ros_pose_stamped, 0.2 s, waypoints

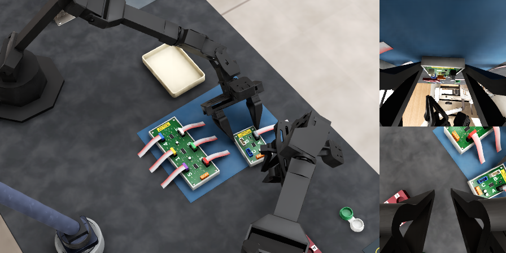R 414 -104 79, -35 18 -92, 49 87 -1, 26. L 457 42 19, -5 -71 -70, 100 -7 0, 59. Camera -41 -591 1293, 26 47 -84, 85 -52 -3
right_pose: {position: {x: 0.4137, y: -0.1037, z: 0.0794}, orientation: {x: -0.249, y: -0.948, z: -0.044, w: 0.195}}
right_gripper: {position: 0.0257}
left_pose: {position: {x: 0.4566, y: 0.0420, z: 0.0194}, orientation: {x: 0.675, y: 0.627, z: -0.285, w: 0.263}}
left_gripper: {position: 0.0594}

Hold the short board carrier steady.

right_pose: {position: {x: 0.4137, y: -0.1006, z: 0.0762}, orientation: {x: -0.249, y: -0.948, z: -0.044, w: 0.195}}
left_pose: {position: {x: 0.4470, y: 0.0133, z: 0.0195}, orientation: {x: 0.725, y: 0.570, z: -0.305, w: 0.238}}
left_gripper: {position: 0.0496}
